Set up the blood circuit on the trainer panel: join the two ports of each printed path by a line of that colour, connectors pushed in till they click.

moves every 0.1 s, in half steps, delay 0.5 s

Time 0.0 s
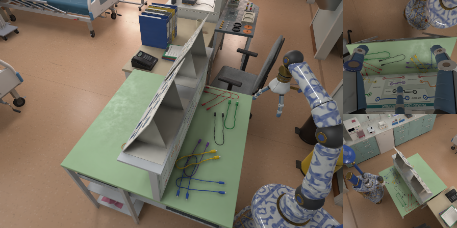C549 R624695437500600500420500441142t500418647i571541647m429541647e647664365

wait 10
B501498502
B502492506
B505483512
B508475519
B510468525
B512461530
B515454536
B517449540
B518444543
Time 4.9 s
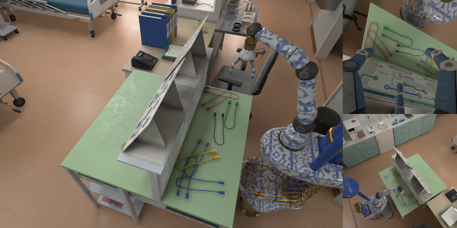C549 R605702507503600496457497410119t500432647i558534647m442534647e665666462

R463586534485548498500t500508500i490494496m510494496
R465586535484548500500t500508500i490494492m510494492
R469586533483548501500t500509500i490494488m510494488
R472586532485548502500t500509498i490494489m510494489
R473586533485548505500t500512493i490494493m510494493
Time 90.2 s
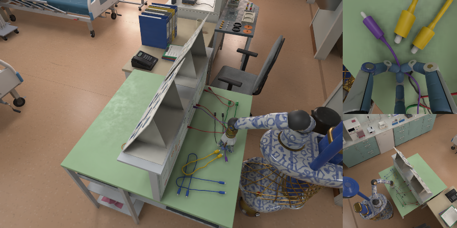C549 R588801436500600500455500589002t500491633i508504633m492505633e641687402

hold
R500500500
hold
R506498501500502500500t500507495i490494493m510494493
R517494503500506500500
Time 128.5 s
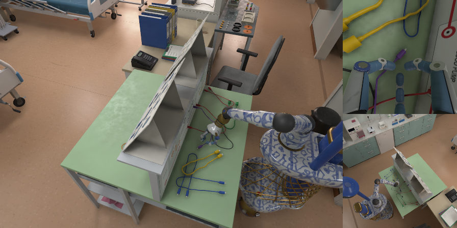C549 R552792442451583474423472557022t500481633i516509632m484510632e628697406

R498502496
R495504492
R492504493
R492504493
R494504494502500501500
R494504494
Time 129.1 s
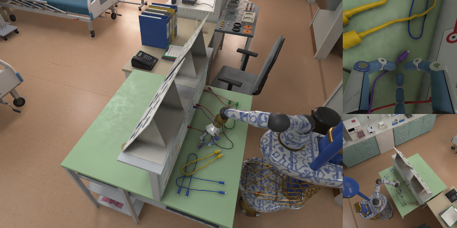C549 R552794442453583470419473552022t500481633i516510632m484510632e626699408

R494506494
R495506492
R496506495
R497506498
R498506499
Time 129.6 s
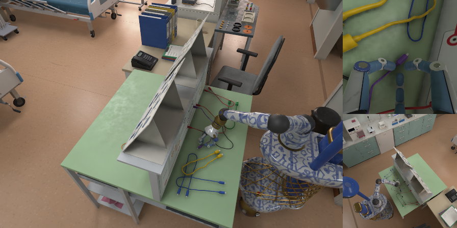C549 R550795440453583471419473552022t500481633i516510632m484510632e625700407

R501504498
R502504501
R500506500
R500506500
R500504500
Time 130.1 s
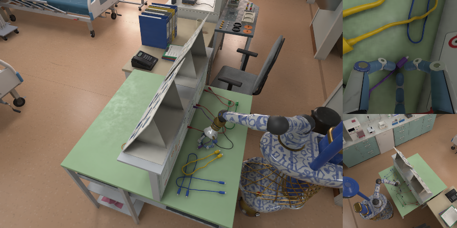C549 R549797439453583471419472552022t500481633i516510632m484510632e625702406

R500504500
R500506500
R500500500
hold
hold
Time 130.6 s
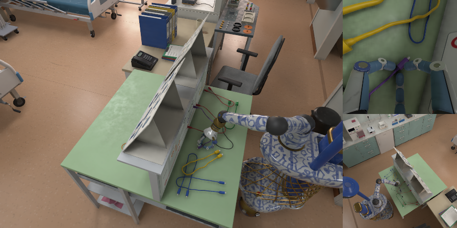C549 R549799439453583471419472552022t500481633i516510632m484510632e624703406

Rt500499500
hold
hold
R500502500t500503500i497498500m503498500
R500504500t500505500i496497500m504497500
